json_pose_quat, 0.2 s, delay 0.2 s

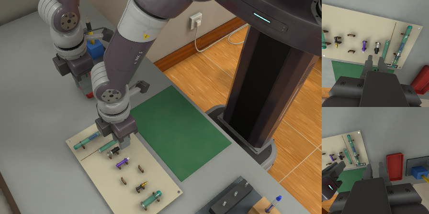R 492 -163 126, 0 0 -100, -1 -100 0, 22. L 490 -9 56, 0 0 -100, -1 -100 0, 19. Base. Camera 644 347 721, -36 -46 -81, -78 62 0
{"right": {"position": [0.492, -0.163, 0.126], "rotation": [0.002, -1.000, 0.004, 0.002], "gripper": 0.022}, "left": {"position": [0.490, -0.009, 0.056], "rotation": [0.001, -1.000, 0.004, -0.002], "gripper": 0.019}, "base": [0.000, 0.000, 0.000]}

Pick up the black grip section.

{"left": {"position": [0.492, -0.009, 0.032], "rotation": [-0.002, -1.000, 0.008, 0.002]}}
